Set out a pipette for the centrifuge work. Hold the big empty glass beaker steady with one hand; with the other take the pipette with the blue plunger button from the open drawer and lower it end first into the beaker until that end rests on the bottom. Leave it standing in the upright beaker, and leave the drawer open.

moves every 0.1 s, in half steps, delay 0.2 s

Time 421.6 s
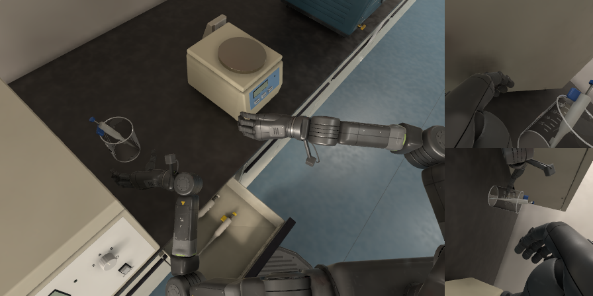C560 R537661370472555578407504464055t515511624i521582625m504582625r488582622l473585609e650638338 L440698350448536577583500556096t515524617i521383617m504382618r488381614l472388596e491709255

done
